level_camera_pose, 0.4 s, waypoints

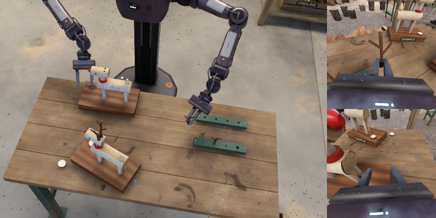R -325 1417 1080, 5 57 -82, -100 0 -6, 58. L 208 1404 864, -54 50 -68, -79 0 62, 11. Base. Camera 1547, 5 83 55, 100 -6 0
R419854520505557418400500494058 L552851466446550432421500562011 B500500500

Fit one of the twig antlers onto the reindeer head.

L522836482446550432422500562000
